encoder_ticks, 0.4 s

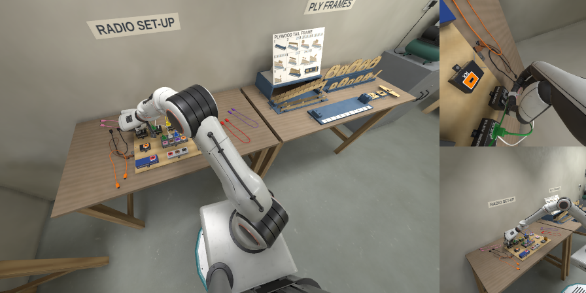R joints -30 42 84 -97 -25 48, 720 470 58, 56 8 -83, -3 100 8, 0, tips 25 53 154, 27 81 155, 9 64 89, -15 61 80, -31 59 72. Torso joints 508. Base. Camera 13 140 714, 57 -15 -81, -25 -97 0
1703,2527,2998,945,1765,2600,0,25,53,154,27,81,155,9,64,89,-15,61,80,-31,59,72,508,0,0,2048

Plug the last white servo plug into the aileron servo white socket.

1703,2534,3003,986,1767,2558,0,28,74,142,30,61,144,9,64,89,-15,61,80,-30,59,73,508,0,0,2048
